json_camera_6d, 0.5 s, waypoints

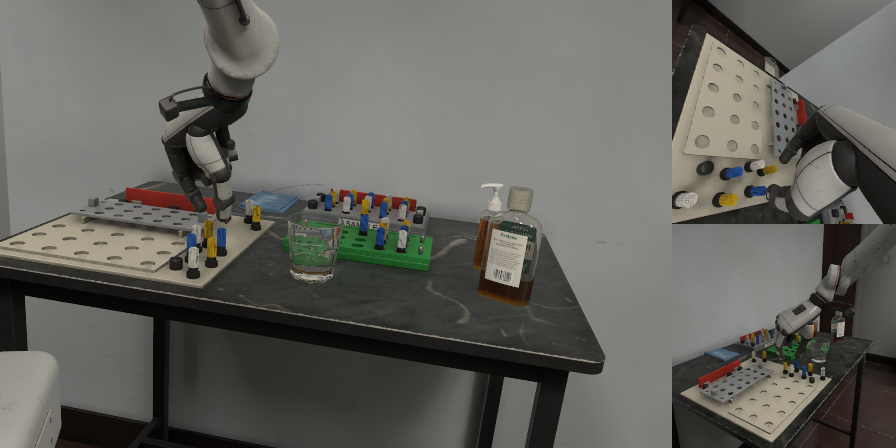R -194 -28 951, 13 87 48, -72 -25 65, 21, tips 21 37 177, 22 96 178, 9 62 105, -14 57 94, -30 55 84. Base. Camera 1078, 9 -96 -27
{"arm": {"position": [-0.194, -0.028, 0.951], "rotation": [-0.681, 0.429, -0.593, -0.720, -0.249, 0.647], "gripper": 0.021, "thumb": [0.021, 0.037, 0.177], "index": [0.022, 0.096, 0.178], "middle": [0.009, 0.062, 0.105], "ring": [-0.014, 0.057, 0.094], "little": [-0.030, 0.055, 0.084]}, "base": [0.000, 0.000, 0.000]}

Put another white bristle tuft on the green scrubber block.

{"arm": {"position": [-0.215, -0.020, 0.939], "rotation": [-0.674, 0.423, -0.605, -0.728, -0.246, 0.639], "gripper": 0.021, "thumb": [0.021, 0.037, 0.177], "index": [0.021, 0.096, 0.178], "middle": [0.008, 0.062, 0.105], "ring": [-0.014, 0.058, 0.093], "little": [-0.030, 0.055, 0.085]}, "base": [0.000, 0.000, 0.000]}
